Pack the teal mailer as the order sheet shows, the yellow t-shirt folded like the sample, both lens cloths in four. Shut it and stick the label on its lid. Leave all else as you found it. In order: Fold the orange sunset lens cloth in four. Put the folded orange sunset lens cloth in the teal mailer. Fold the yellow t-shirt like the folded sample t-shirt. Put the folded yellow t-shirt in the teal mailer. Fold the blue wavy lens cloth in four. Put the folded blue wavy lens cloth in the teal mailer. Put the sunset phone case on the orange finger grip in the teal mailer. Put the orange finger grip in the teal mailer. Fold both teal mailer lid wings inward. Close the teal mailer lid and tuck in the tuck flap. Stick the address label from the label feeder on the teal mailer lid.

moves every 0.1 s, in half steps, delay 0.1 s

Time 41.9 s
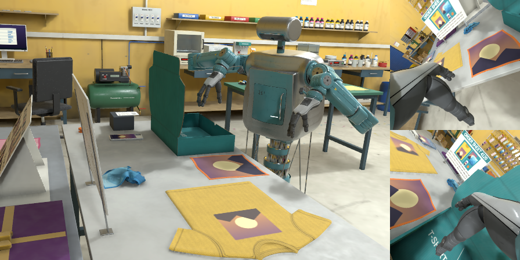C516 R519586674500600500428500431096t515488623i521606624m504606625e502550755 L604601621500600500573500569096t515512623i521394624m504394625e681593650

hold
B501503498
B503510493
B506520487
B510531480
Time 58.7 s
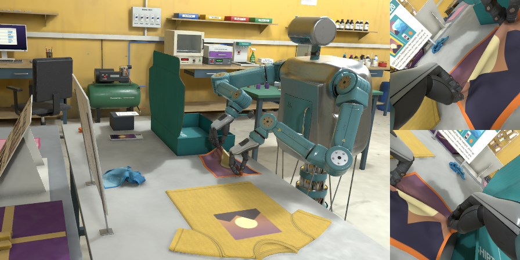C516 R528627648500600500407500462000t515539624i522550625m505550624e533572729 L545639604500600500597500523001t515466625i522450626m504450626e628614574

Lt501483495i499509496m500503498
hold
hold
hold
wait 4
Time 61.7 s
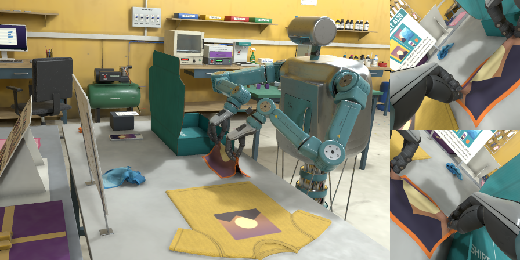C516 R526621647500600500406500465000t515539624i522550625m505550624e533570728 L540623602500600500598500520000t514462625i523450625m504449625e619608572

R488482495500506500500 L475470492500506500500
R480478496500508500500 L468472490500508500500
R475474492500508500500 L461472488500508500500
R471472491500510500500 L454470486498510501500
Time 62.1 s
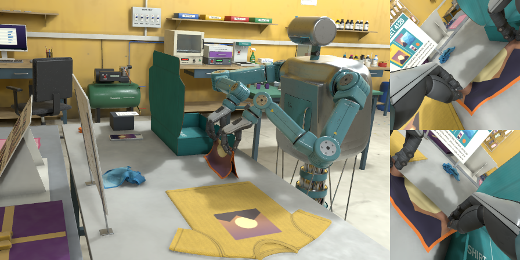C516 R523618646500600500405500469000t515539624i522550625m505550624e532568727 L535617600500600500599500516000t514462625i523450625m504449625e613604572

R471470491500512500500 L451470486498512501500
R468468490500512500500 L450472487500512500500
R468470490500510500500e497476487 L451474486500512500500
R471474491498510501500 L456476488501510502500
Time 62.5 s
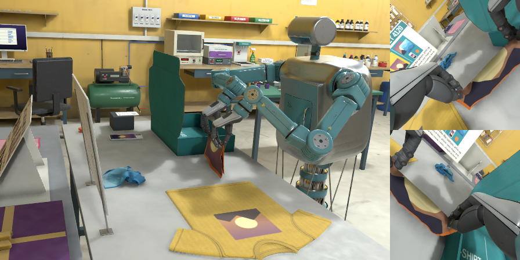C516 R517611645500600500403500476000t515539624i522551626m505550624e532565724 L525610598501600500600499508000t514462625i523450625m504449625e605598572

R475476492498510501500 L461480488501508502500
R479482494500508500500 L469484492500508500500
R485486495 L478488495498506501500
R493494498500502500500 L487494498
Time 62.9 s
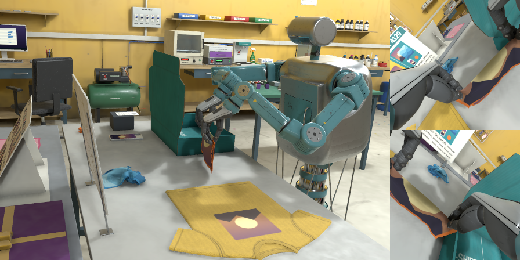C516 R512606643500600500401500483000t515539624i522550626m505550624e531561721 L517606596501600500600499501000t514462625i523450625m504449625e599593573

hold
hold
hold
hold
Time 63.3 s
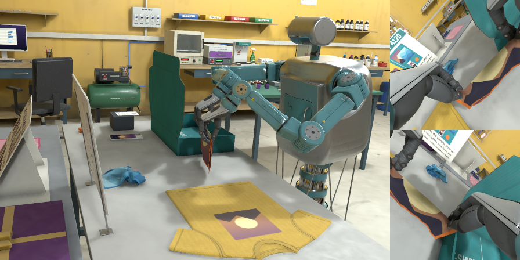C516 R511605643500600500401500484000t515539624i522550626m505550624e531561721 L515605595500600500600500500000t514462625i523450625m504449625e598592574

hold
hold
hold
hold
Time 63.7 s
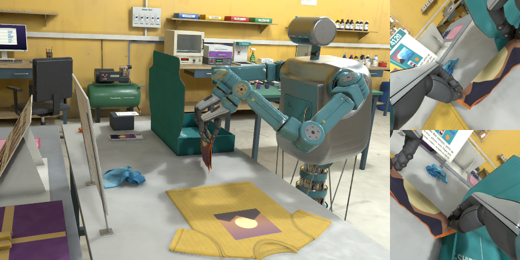C516 R511606643500600500401500484000t515539624i522550626m505550624e531561721 L515605595500600500600500500000t514462625i523450625m504449625e598592574

hold
hold
hold
hold
R503506500500500503500 L504508499501500502500
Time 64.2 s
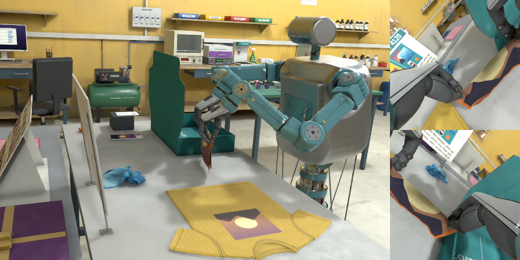C516 R511606643500600500401500484000t515539624i522550626m505550624e531561721 L515605595500600500600500500000t514462625i523450625m504449625e599592574

R508516501500500506500 L508516501501500504500
R514524501500500506500 L514524501500500506500
R517526501498500507500 L517526501499500508500e532522488
R520528502498500510500 L521528503501500510500
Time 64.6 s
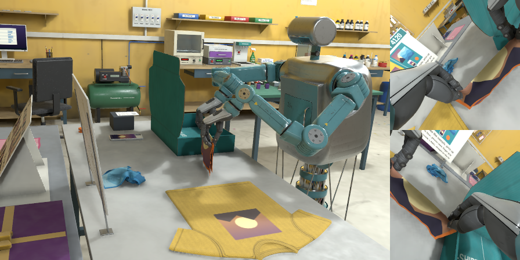C516 R513609643497600499401497484000t515539624i522550626m505550624e532563721 L517609595497600500600503500000t514462625i523450625m504449625e602595573

R523532502498500510500 L523530502501500510500
R525530502498500510500 L524530503501500510500
R527530504499500511500 L527530504501500510500
R532528504499500511500 L531530503499500511500
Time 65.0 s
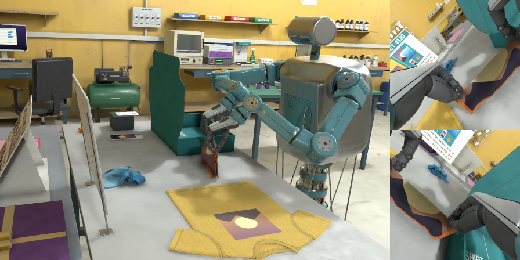C516 R517615643489599498402489484000t515539624i522550626m505550624e532567721 L521615596489599500599511500000t514462625i523450625m504449625e610601571

R535528504498500513500 L534530503499500511500
R538530504498500513500e505518488 L537530503500500513500
R538530504498500513500e505518485 L538528504500500513500
R537528503499502511500e507520484 L538526504499500511500
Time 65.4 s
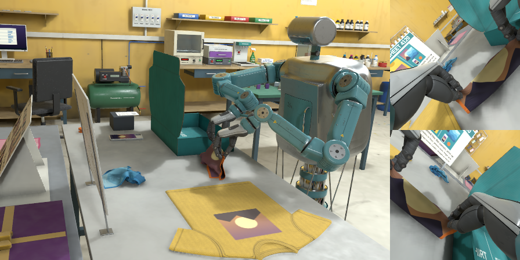C516 R524621644480598497403480484000t515539624i522550625m505549624e533571719 L528621596480598500598520501000t514462625i523450625m504449625e621607569

R535526504498502510500 L535526504499500511500
R532524504498500510500 L532526504501500510500
R532526504499500508500 L532526504499500508500
R532526504499500508500 L532526504499500508500
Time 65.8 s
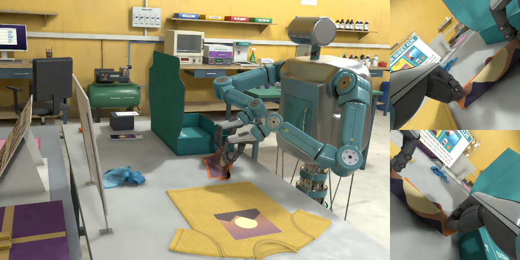C516 R531627645473596495405472485000t515539624i522550625m505549624e535576716 L536627597472596500596527501000t514462625i523450625m504449625e633611568

R534526503499500508500 L534526503499500508500
R532524504499500508500 L534524503501500507500
R532524504498500507500 L531524503501500507500
R528522502498500507500e511516482 L528522502500500506500
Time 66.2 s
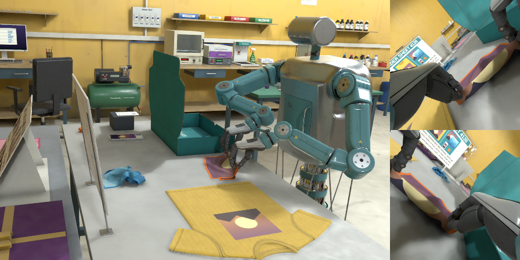C516 R538632645467594495407467485000t515539624i522550625m505549624e538581712 L542632598467594500594533501000t514462625i523450625m504449625e644613568

R525518502500500506500 L524520503500500506500
R520514502500500506500 L520516502500500506500
R514510501 L514512501
R507506502 L507504502
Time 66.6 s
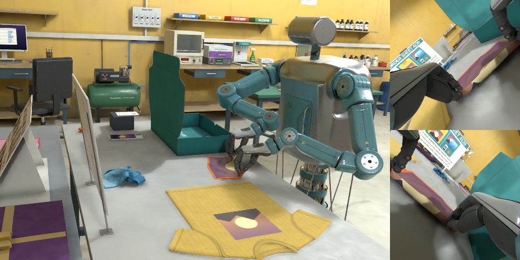C516 R543635645463593494408463485000t515539624i522550625m505549624e540585709 L547636598463593500593537500000t514462625i523450625m504449625e652614569

hold
L500500500
R500500500
hold
Rt504530486i497481491m500493496 Lt502488496i498507498m500502499
Rt502514494i499495497m499503499 Lt501497498i499498500m500495500
Rt500494499i499511500m499513501 Lt501508499i499488500m500487500
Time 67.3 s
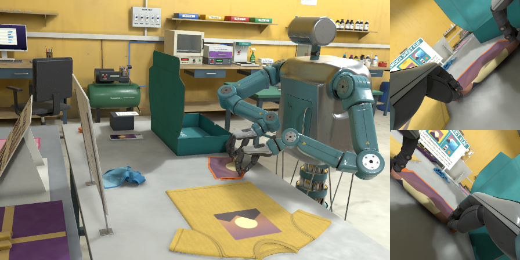C516 R543636646463593494408463485000t515539624i522550625m505549624e540585708 L547636598463593500593537501000t514462625i523450626m504449625e654614570

Rt500487500i499516500m499516501 Lt501512500i499484500m500485500
Rt500484501i499517499m499516501 Lt501512500i499484499
Rt500490501i500510500m500508501 Li499492500
Ri500503500m500502500 Lt500502500
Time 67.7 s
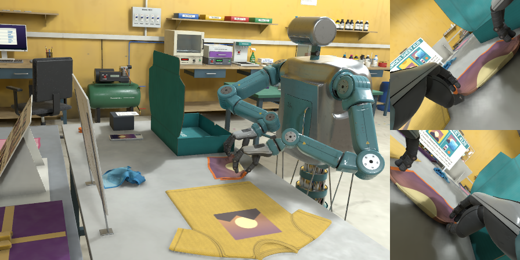C516 R543636646463593494408463485021t515529624i521565625m504565625e540585708 L547636598463593500593537500022t515472624i521435625m504434625e654614570

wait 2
Rt500501500i500499500
hold
R500498500 L500498500
hold
R500498500 L500498500
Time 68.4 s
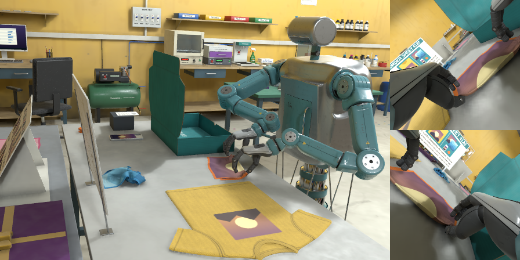C516 R543636646463593494408463485026t515526624i521567625m504567625e540585708 L547636598463593500593537500026t515474624i521432626m504433625e654614570

R500496500 L500496500
R500494500 L500494500
R497488500502498496500 L500488500499500496500
R497484500502496493500 L499484498499500493500
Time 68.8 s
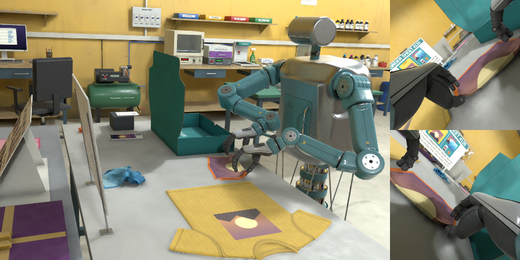C516 R543635646463593494408463485026t515526624i521567625m504567625e540585708 L547635598463593500593537500026t515474624i521432626m504433625e653614569

R497478500501496492500 L499478498501500492500
R496474498501496489500 L499474498501500489500
R496470498502496487500 L500470497500500487500
R494470500504496486500e486474512 L500470497501500486500
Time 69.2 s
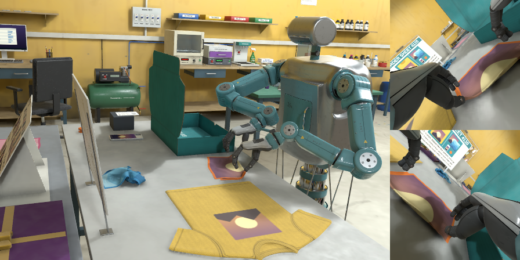C516 R543631645469595494407469482026t515527624i521567625m504567625e538582711 L548631598469595500595531501026t515474624i521432626m504433625e649612567

R497476500502496490500 L500476497501500489500
R499486498 L500486500
hold
hold
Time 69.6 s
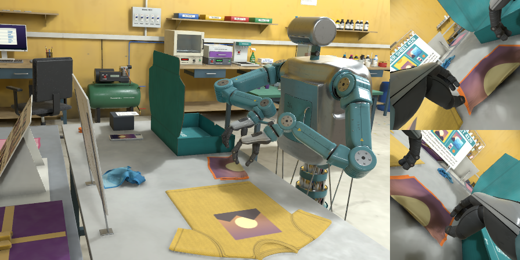C516 R542626645476597495405475480026t515527624i521567625m504567625e536578713 L548626597476597500597524501026t515474624i521432626m504433625e643611565

hold
R496494493502490496500t500494500i500506500m500505500 L502490487500500497500
R493486485502480490500t500489500i500511500m500510500 L505480475500500494500
R490482482502474490500 L505476469499500493500
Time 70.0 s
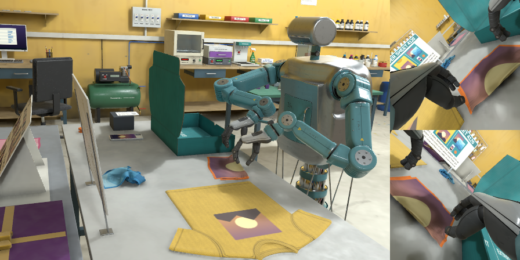C516 R542625644478597494406477475031t515524625i521570625m504570625e536578713 L548624596477597500597523501026t515474624i521432626m504433625e643610565

R491484484504474492500i500505500 L505478472501500492500
R493484482504474492500t500498500 L505478472501500492500
R492484481504474492500 L507478471499500493500
R492486481504474492500e491472518 L507478471499500493500
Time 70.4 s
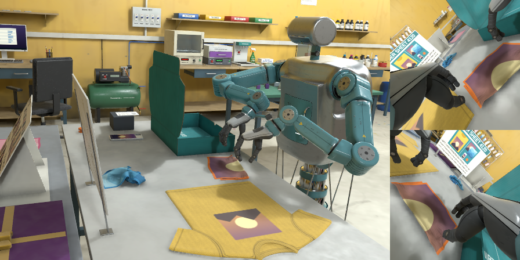C516 R541622640486599493411484457046t515516624i521577625m504577625e534573718 L549620590483598500598517500026t515474624i521432626m504433625e642605560

R491488484504474492500e493474516 L505480472500500494500
R493488482503474495500e493478514 L505482472500500494500
R491490484503474495500e495482512 L505482472500500494500
R493492482503474495500 L505482472500500494500
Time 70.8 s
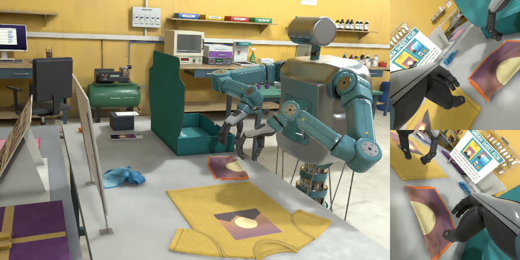C516 R539619637492599494420490441047t515516624i521577625m504577625e532568721 L551616584487599500599513500026t515474624i521432626m504433625e642601556

R491494484503474495500 L506484474500500494500
R491496484503474497500 L506486474500500494500
R491498484503474497500 L506486474499500496500
R494500484503474497500 L506486474499500496500
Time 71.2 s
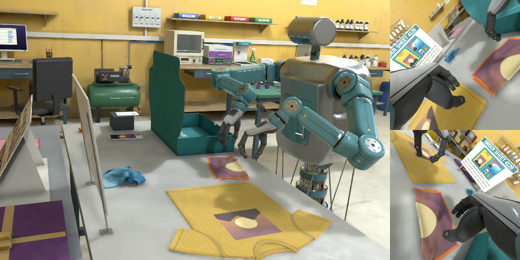C516 R537618633496600496433494426047t515516624i521577625m504577625e532565723 L552612578491600500600509500026t515474624i521432626m504433625e642597553

R491500484502472499500 L506488474
R491502484502470499500 L505488472500498497500
R491504484503468497500 L505488472500496494500
R491504484503468497500e499484496 L507488471
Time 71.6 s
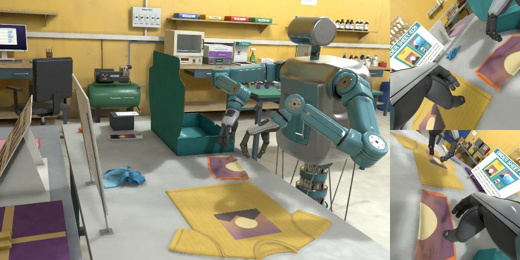C516 R536618630498600497450496414047t515516624i521577625m504577625e531563724 L553610572493600500600507501026t515474624i521432626m504433625e643594551

R492506481502466499500e499484493 L507488471500496497500
R492506481500466500500 L508490472500496497500
R491506484502466499500 L507490471499496496500
R490506485502468499500 L505490472499496496500
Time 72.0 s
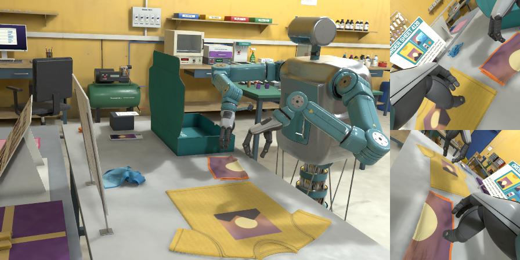C516 R534620626499600498472498404047t515516624i521577625m504577625e531560722 L555607566496600500600504504026t515474624i521432626m504433625e644591549

R490506485501470502500 L506490474500496497500
R493506485501472502500 L506492476500496497500
R493506485500474500500 L506492479500496497500
R492504488500476500500 L504492480500496497500
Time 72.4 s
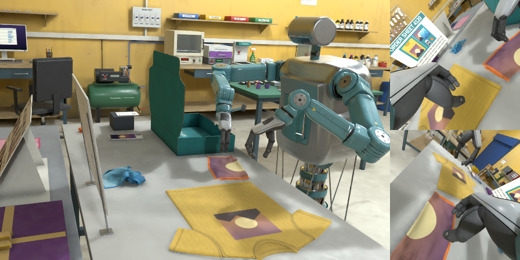C516 R532621623500600499493499400047t515516624i521577625m504577625e531560719 L556605561499600500600501507026t515474624i521432626m504433625e644589548

R495504491500480500500 L504494483
R496504493501484502500 L502496487502498499500
R498504494501488502500 L502498490
R499502496
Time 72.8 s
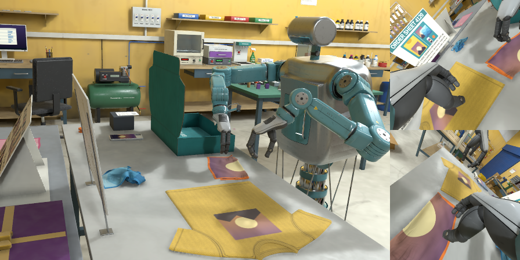C516 R531622621500600500507500400047t515516624i521577625m504577625e532562716 L557604558500600501600500508026t515474624i521432626m504433625e645587547

R499500498500498500500
L500500500
hold
hold
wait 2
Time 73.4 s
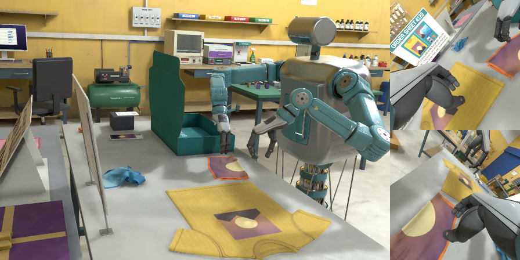C516 R531622621500600500509500400047t515516624i521577625m504577625e532562715 L557604557500600501600500509026t515474624i521432626m504433625e645587547

R500500503
hold
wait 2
R504508499
R507516499
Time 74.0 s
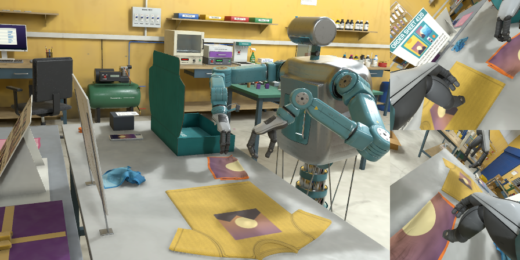C516 R531622621500600500509500400047t515516624i521577625m504577625e532562716 L557604557500600500600500508026t515474624i521432626m504433625e645587547

R512526498
R513528497500498500500e502508493
R514530498
R513530500
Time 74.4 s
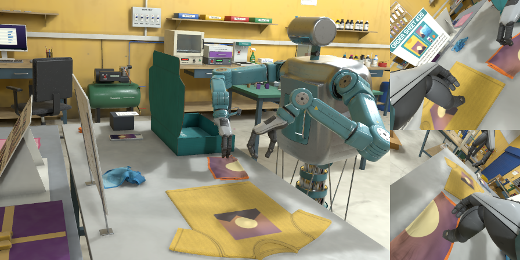C516 R532626621500600500509500400047t515516624i521577625m504577625e532564715 L557604557500600500600500508026t515474624i521432626m504433625e645587547

R512530498
R509528498
R504524499
R502520499
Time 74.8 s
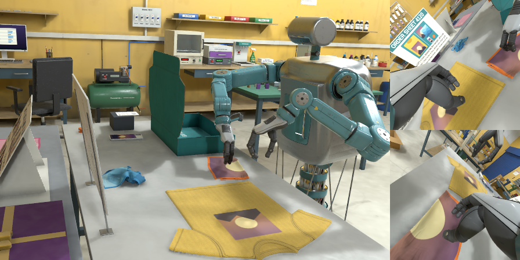C516 R535632620500600500510500400047t515516624i521577625m504577625e533567714 L557604557500600500600500508026t515474624i521432626m504433625e645587547

R500518500
R500516500
R500514500
R502514499
